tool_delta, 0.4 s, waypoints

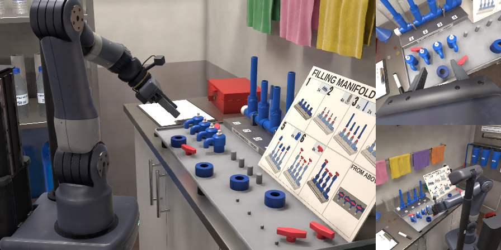R -44 424 1428, 70 71 9, 14 0 -99, 62. Base. Camera 580, 0 31 95, 100 1 0

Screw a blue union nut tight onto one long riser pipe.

R461500543
